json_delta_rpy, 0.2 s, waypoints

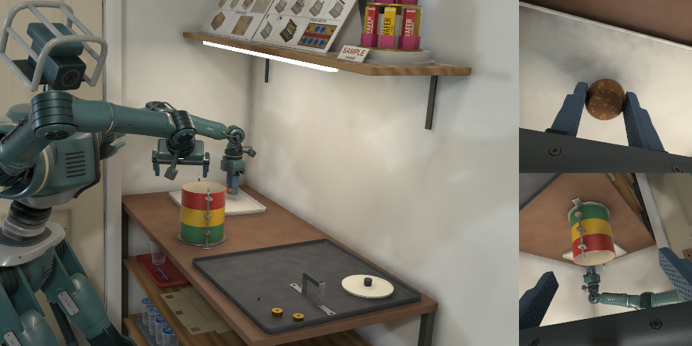R 399 -9 290, -22 68 -70, -95 -30 0, 110. L 349 699 42, 0 0 -100, 62 -78 0, 39. Base. Camera 941 -1549 725, -21 94 -26, 97 23 5

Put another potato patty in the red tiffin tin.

{"right": {"position": {"x": -0.1, "y": -0.2, "z": 0.0}}, "left": {"position": {"x": 12.8, "y": -37.2, "z": 27.0}, "rotation": {"roll": 0.0, "pitch": 0.0, "yaw": 3.0}, "grip": 0.35}, "base": {"forward": 0.0, "left": -0.1, "turn_left": 0.0}}
